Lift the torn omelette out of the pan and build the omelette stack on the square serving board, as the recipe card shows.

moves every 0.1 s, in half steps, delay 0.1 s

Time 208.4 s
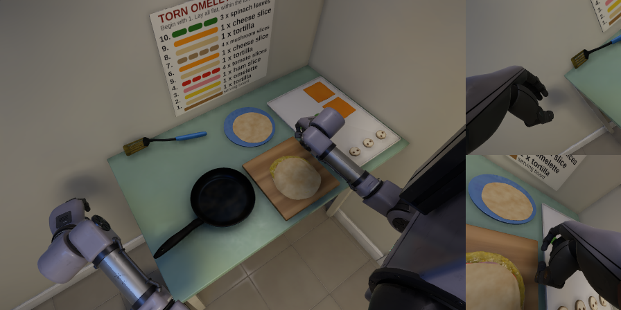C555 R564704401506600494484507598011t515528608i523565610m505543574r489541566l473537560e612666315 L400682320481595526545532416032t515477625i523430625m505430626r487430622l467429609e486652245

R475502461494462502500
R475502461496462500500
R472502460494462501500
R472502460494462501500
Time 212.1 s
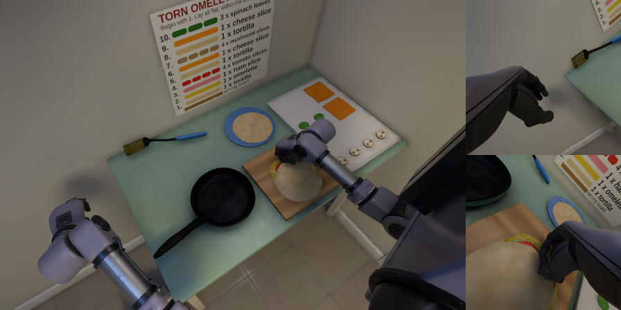C555 R549715387511599488430516569000t515540609i521549610m505543574r489541566l473537560e607666311 L400682320481595526545532416032t515477625i523430625m505430626r487430622l467429609e486652245

Rt502506496i500493495m500500497r500500497l500500497
Rm500500497
Rm500500497r500500497l500500497
Rm500500497r500500497
Rm500500497l500500498
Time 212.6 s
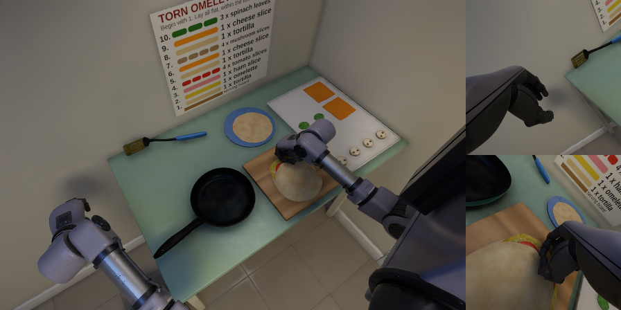C555 R549715387511599488430516569000t515540609i521549610m505543570r489541562l473537556e607666311 L400682320481595526545532416032t515477625i523430625m505430626r487430622l467429609e486652245

Rm500500497r500500497l500500498
R501500502m500500497l500501498
R499500507m500500497r500501497l500501498
R498498512m500500497l500501498
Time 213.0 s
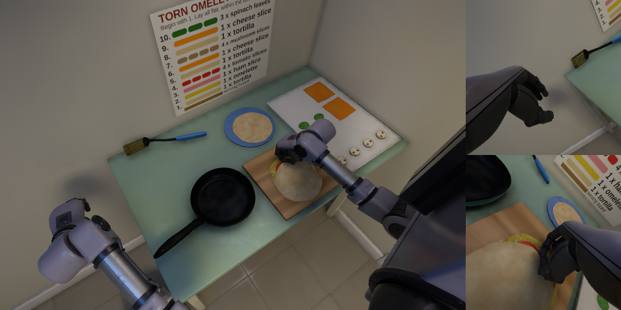C555 R549715387511599488430516569000t515540609i521549610m505543566r488541558l473538553e607666311 L400682320481595526545532416032t515477625i523430625m505430626r487430622l467429609e486652245

R498498512
R498500512m500501498r500501499l500501499
R499500509
Rm500501499r500501499l500501499
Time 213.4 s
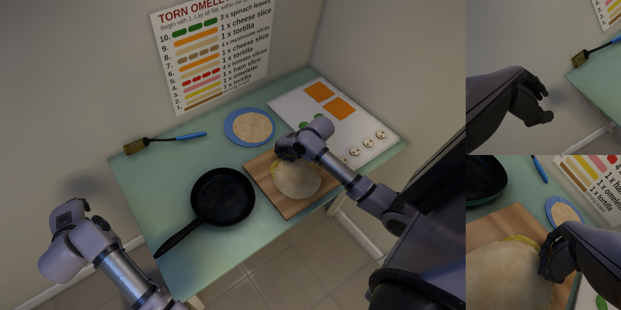C555 R549715390511599488430516569000t515540609i521549610m505544563r488542556l473539552e607666313 L400682320481595526545532416032t515477625i523430625m505430626r487430622l467429609e486652245

Rl500501499
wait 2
R499500509
R498500516
R498498520
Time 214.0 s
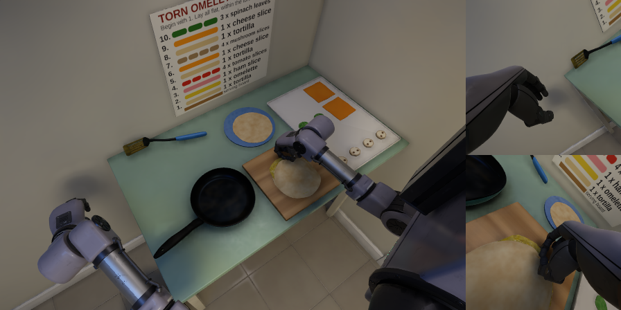C555 R549715390511599488430516569000t515540609i521549610m505545563r488543556l472540551e607666315 L400682320481595526545532416032t515477625i523430625m505430626r487430622l467429609e486652245

R499500518
R498500512
R498500505
hold
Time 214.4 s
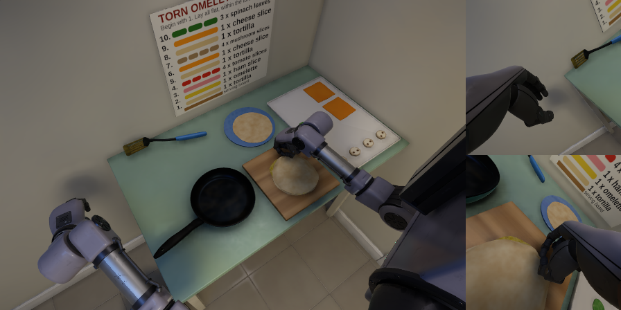C555 R548715394511599488430516569000t515540609i521548610m505545563r488543556l472540551e607666318 L400682320481595526545532416032t515477625i523430625m505430626r487430622l467429609e486652245

hold
hold
Rt502505497i500496496m500500501r500500501l500500501
Rt501498499i500504499m500499505r500499504l500499504
Rt500491500i501513500m500499509r500498508l501497506
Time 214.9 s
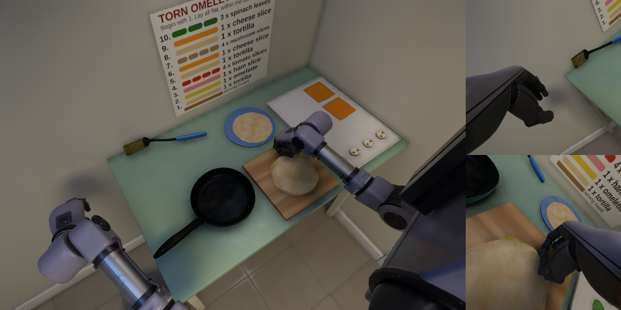C555 R548715394511599488430516569000t515540609i521549609m505545563r488543556l472540551e607666319 L400682320481595526545532416032t515477625i523430625m505430626r487430622l467429609e486652245

Rt500488501i501515500m500501507r500500507l500499505
Rt500491501i501511501m500500506r500499505l500499505
Rt500496500r500499503
hold
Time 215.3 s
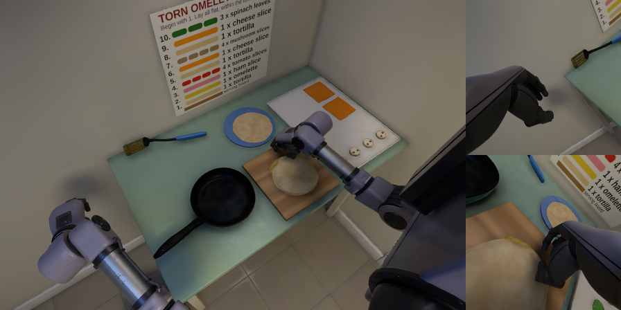C555 R548715394511599488430516569010t515529609i522564610m505544573r489541565l473538558e607666319 L400682320481595526545532416032t515477625i523430625m505430626r487430622l467429609e486652245

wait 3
R501500502
hold
R497500503
R494498502
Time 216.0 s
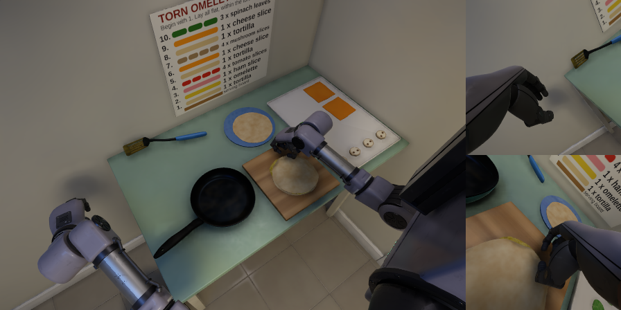C555 R548715394511599488430516569011t515528609i522565610m505543574r489540566l473538559e607666319 L400682320481595526545532416032t515477625i523430625m505430626r487430622l467429609e486652245

R494496502
R495494504
R495496504
hold
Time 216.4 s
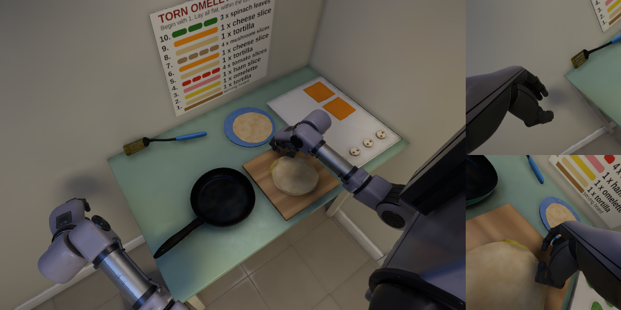C555 R547714395511599488430516569011t515528609i522565610m505543574r489540566l473538559e606666320 L400682320481595526545532416032t515477625i523430625m505430626r487430622l467429609e486652245

hold
hold
R496474506500504500500
R495452515502508499500
R508452529504518500500
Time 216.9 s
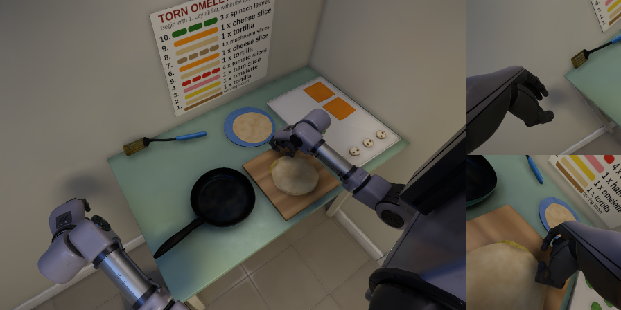C555 R547712396511599488431517570011t515528609i522565610m505543574r489540566l473538559e605666320 L400682320481595526545532416032t515477625i523430625m505430626r487430622l467429609e486652245

R527468538504528500500
R540484542504536498500
R540492542504538498500
R539496540506538499500
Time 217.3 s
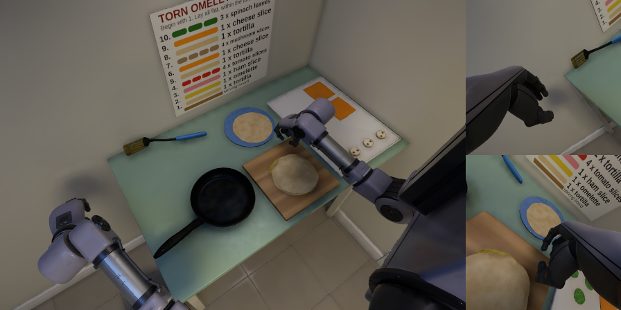C555 R551705403509599489445514582011t515528609i522565610m505543574r489540566l473538559e607666324 L400682320481595526545532416032t515477625i523430625m505430626r487430622l467429609e486652245

R540496542506536499500
R541498541506536499500
R539496540506536499500
R541498539506538498500
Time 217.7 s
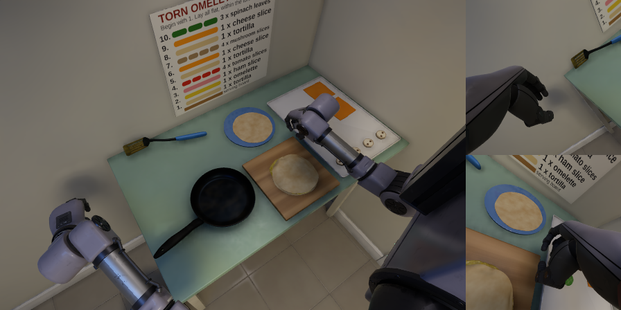C555 R559704412506599491469511595011t515528609i522565610m505543574r489540566l473538559e612666329 L400682320481595526545532416032t515477625i523430625m505430626r487430622l467429609e486652245

R539496540506536498500
R539496540506536498500
R539498540506536499500
R539502540506538499500
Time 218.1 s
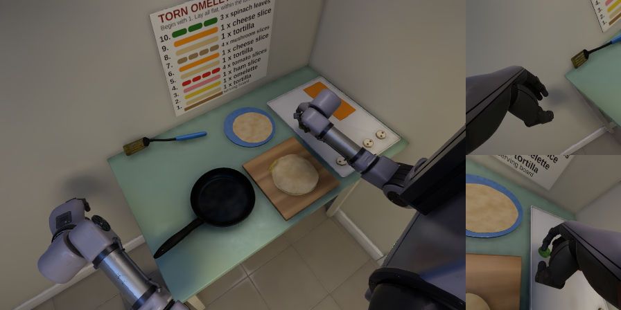C555 R568703420505600493496507600011t515528609i522565610m505543574r489540566l473538559e615665334 L400682320481595526545532416032t515477625i523430625m505430626r487430622l467429609e486652245

R539504540506536498500
R539504540506536498500
R539506540506536499500
R538510538504536500500
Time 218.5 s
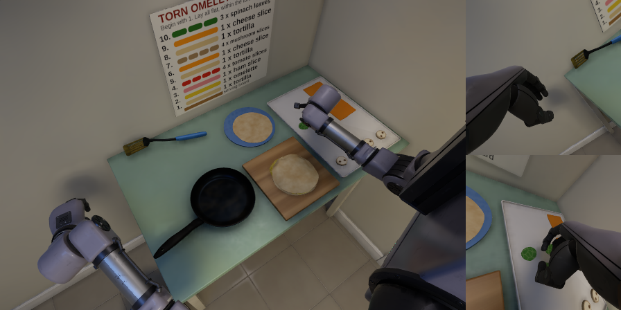C555 R577704430504600496526503596011t515528609i522565610m505543574r489540566l473538559e616663342 L400682320481595526545532416032t515477625i523430625m505430626r487430622l467429609e486652245

R541512539506538498500
R539512540506538498500
R539512540506536499500
R539512540506536499500
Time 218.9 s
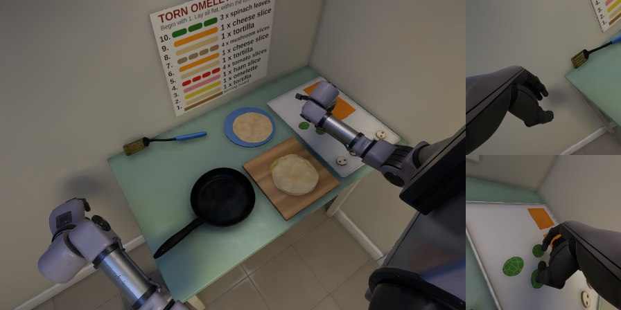C555 R585706438503600498549500587011t515528609i522565610m505543574r489540566l473538559e615661347 L400682320481595526545532416032t515477625i523430625m505430626r487430622l467429609e486652245

R538512538506536498500
R539512540504536498500
R536512539504534500500
R528508529504528500500
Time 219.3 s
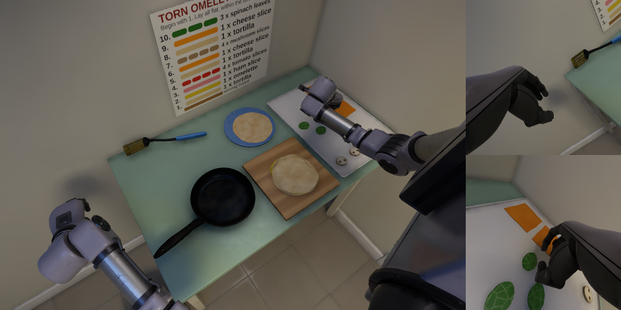C555 R593709446504600501570497571011t515528609i522565610m505543574r489540566l473538559e613658355 L400682320481595526545532416032t515477625i523430625m505430626r487430622l467429609e486652245

R519506518504518498500
R511504511502510499500
hold
R501500502500502500500
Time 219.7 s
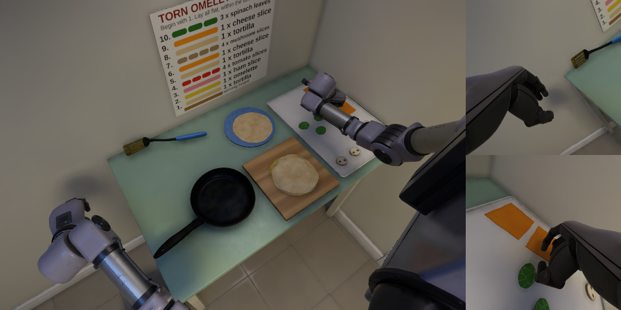C555 R598710451504600503580495559011t515528609i522565610m505543574r489540566l473538559e610655360 L400682320481595526545532416032t515477625i523430625m505430626r487430622l467429609e486652245

hold
hold
hold
R519512503
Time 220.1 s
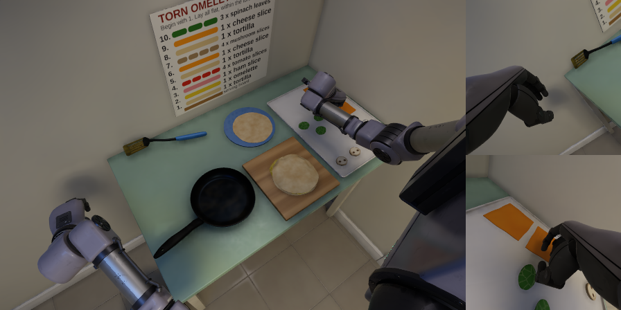C555 R598710451504600503581495559011t515528609i522565610m505543574r489540566l473538559e610655361 L400682320481595526545532416032t515477625i523430625m505430626r487430622l467429609e486652245

R539524505
R551534507501500497500
R547536508
R531534506
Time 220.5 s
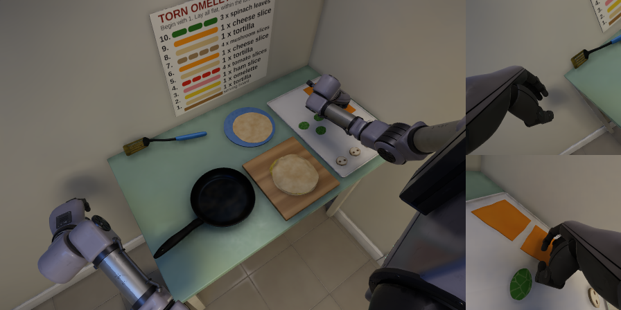C555 R605715452505600503581494559011t515528609i522565610m505543574r489540566l473538559e613654361 L400682320482595526545532416032t515477625i523430625m505430626r487430622l467429609e486652245

R515528505
R505522502
R500514500
R500508500
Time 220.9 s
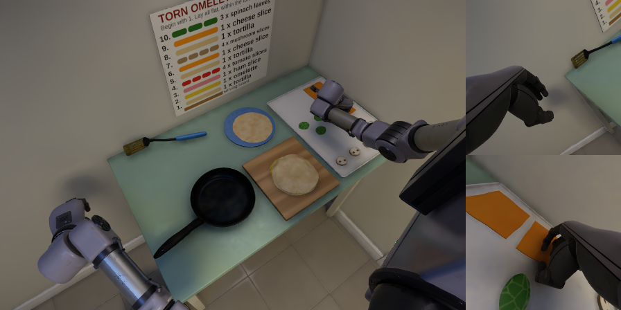C555 R609721453505600503581494559011t515528609i522565610m505543574r489540566l473538559e614654362 L400682320481595526545532416032t515477625i523430625m505430626r487430622l467429609e486652245

hold
Rt501499500
Ri500501500
Rt501503500i500498500
Rt500506500i500495500
Rt500505500
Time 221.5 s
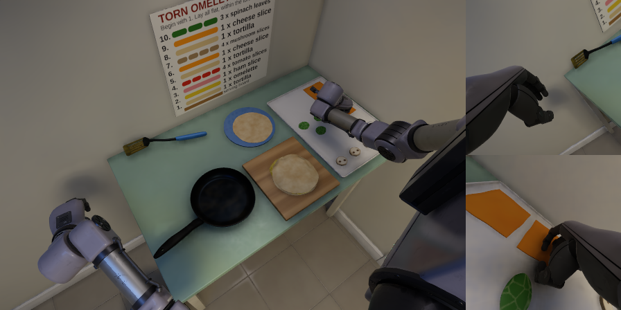C555 R609722453505600503581494559009t516530608i522564610m505543574r489540566l473538559e613654362 L400682320481595526545532416032t515477625i523430625m505430626r487430622l467429609e486652245

Ri500495500
Rt500502500i500495500
Rt500502500i500495500
R499502498t500503500i500495500
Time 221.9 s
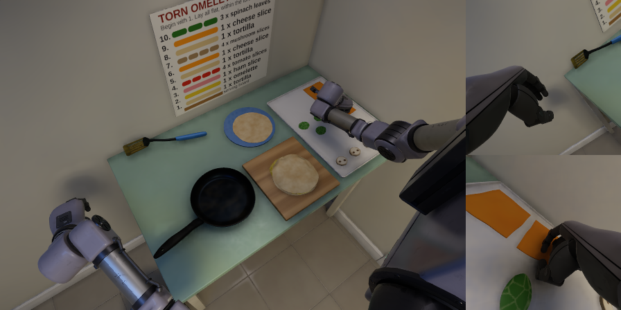C555 R609722453505600503581494559004t516533609i522559610m505543574r489540566l473538559e613654362 L400682320481595526545532416032t515477625i523430625m505430626r487430622l467429609e486652245

Rt500504500i500495500
Rt500504500i500495500
Rt500504500i500495500
Rt500505499i500499499
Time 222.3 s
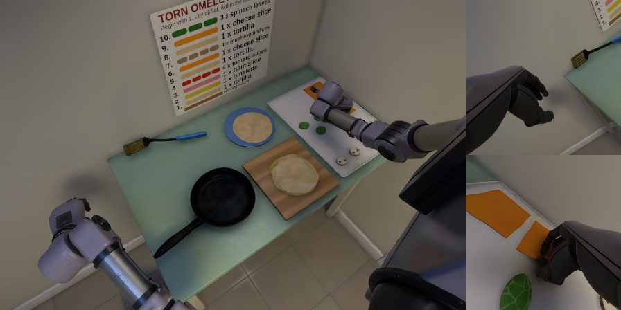C555 R609722453505600503581494559000t516536609i521554610m505543574r489540566l473538559e613654362 L400682320481595526545532416032t515477625i523430625m505430626r487430622l467429609e486652245

Rt500505499i500500499
Rt500505499
Rt500505500
Rt501501499
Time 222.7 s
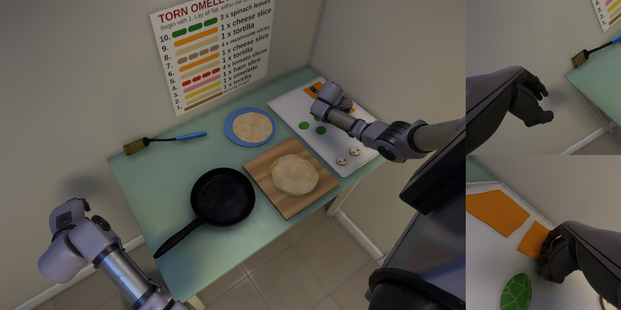C555 R609722453505600503581494559000t515540609i522555610m505543574r489540566l473538559e613654362 L400682320481595526545532416032t515477625i523430625m505430626r487430622l467429609e486652245

Rt501503498i500495498m500500499r500500499l500500499
Rt501506496i499493496m500500497r500500497l500500497
Rt501507496i499492496
Rm500500497r500500497l500500497
Rm500500497r500500497
Rm500500497l500500498
Rm500500497r500500497l500500498
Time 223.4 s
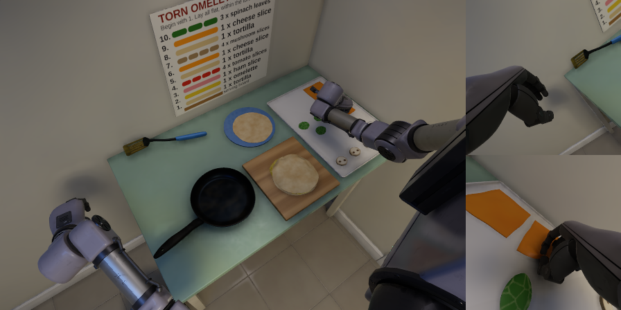C555 R609722453505600503581494559000t515540608i522554609m505544570r489540562l473538556e613654362 L400682320481595526545532416032t515477625i523430625m505430626r487430622l467429609e486652245

Rm500500497l500501498
R500498500m500500497r500501497l500501498
R503484503500502500500m500500497l500501498
R509466505502502499500r500501498
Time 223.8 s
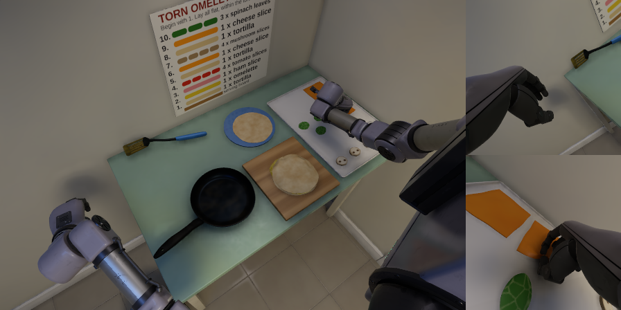C555 R609722453505600503581494559000t515540608i522554609m505544566r488541558l473538553e613654362 L400682320481595526545532416032t515477625i523430625m505430626r487430622l467429609e486652245

R514444513508500492500m500501498r500501499l500501499
R521430515511500485500r500501499
R518418512511500485500m500501499r500501499l500501499
R515412509509500485500
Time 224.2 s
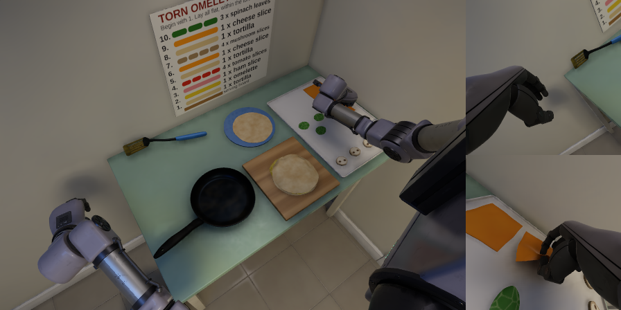C555 R612711455510599508581487558000t515540608i521554609m505545563r488542556l472539551e618654362 L400682320481595526545532416032t515477625i523430625m505430626r487430622l467429609e486652245

R512418503508500488500
R507428501507500491500
R504446500504500494500
R502462499503500497500
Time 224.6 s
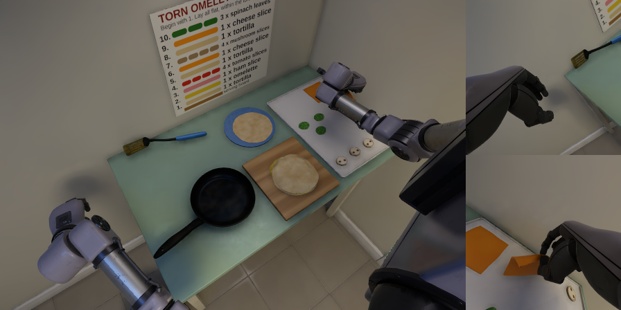C555 R615692457519597515579476556000t515540608i521554609m505545563r488543556l472540551e624653362 L400682320482595526545532416032t515477625i523430625m505430626r487430622l467429609e486652245

R502482499501502497500
hold
hold
hold
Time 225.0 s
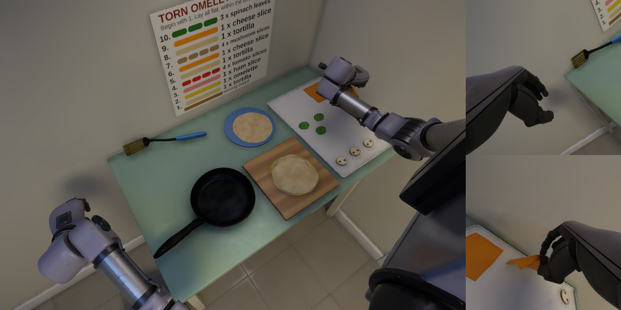C555 R615689457521597515579474556000t515540608i521554609m505545563r488543556l472540551e624653363 L400682320481595526545532416032t515477625i523430625m505430626r487430622l467429609e486652245

hold
hold
hold
hold
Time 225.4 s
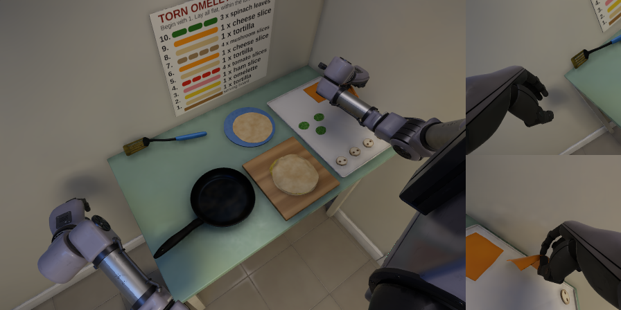C555 R615689457521597515579474556000t515540608i521554609m505545563r488543556l472540551e624653363 L400682320481595526545532416032t515477625i523430625m505430626r487430622l467429609e486652245

hold
hold
hold
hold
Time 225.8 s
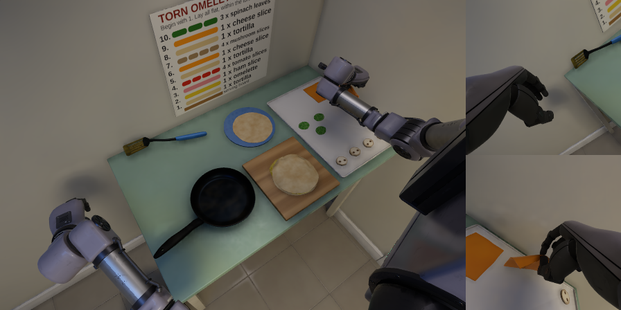C555 R615689457521597515579474556000t515540608i521554609m505545563r488543556l472540551e624653363 L400682320481595526545532416032t515477625i523430625m505430626r487430622l467429609e486652245

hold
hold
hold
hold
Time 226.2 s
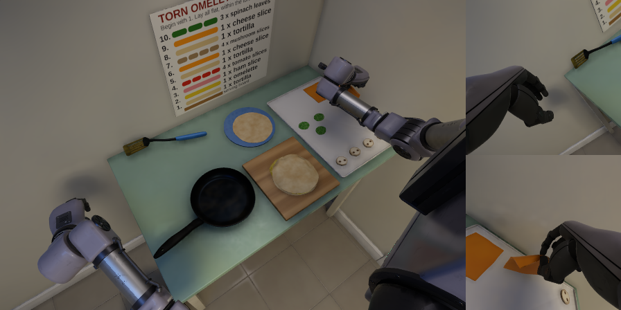C555 R615689457521597515579474556000t515540608i521554609m505545563r488543556l472540551e624653363 L400682320481595526545532416032t515477625i523430625m505430626r487430622l467429609e486652245

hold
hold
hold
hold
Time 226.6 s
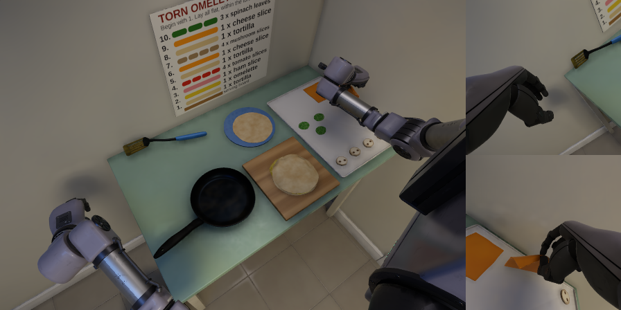C555 R615689457521597515579474556000t515540608i521554609m505545563r488543556l472540551e624653363 L400682320481595526545532416032t515477625i523430625m505430626r487430622l467429609e486652245

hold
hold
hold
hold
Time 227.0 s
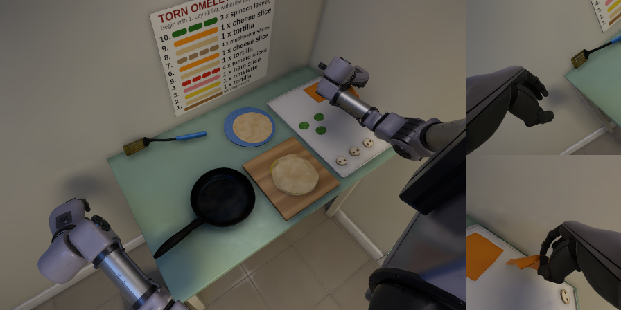C555 R615689457521597515579474556000t515540608i521554609m505545563r488543556l472540551e624653363 L400682320481595526545532416032t515477625i523430625m505430626r487430622l467429609e486652245

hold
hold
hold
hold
